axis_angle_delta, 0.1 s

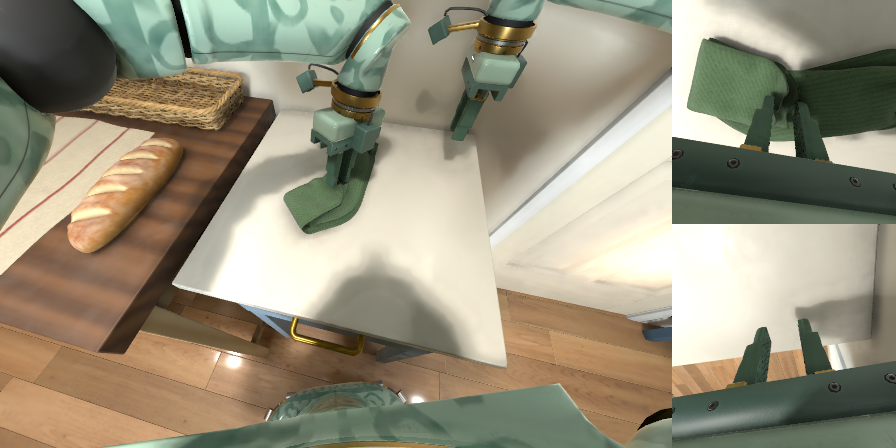R 585 -274 900, -9 3 -100, 94 -34 -9, 30. L 532 -44 853, -13 18 -98, 58 -79 -22, 22. Base. Head -6 57. Camera 230 -8 1164, 54 -6 -84, -11 -99 0

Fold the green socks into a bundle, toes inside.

right position: 0.0 0.0 0.0
left position: 1.0 -1.1 3.0; rotation: -0.81 -0.58 0.02 6.6
base: 0.0 0.0 0.0
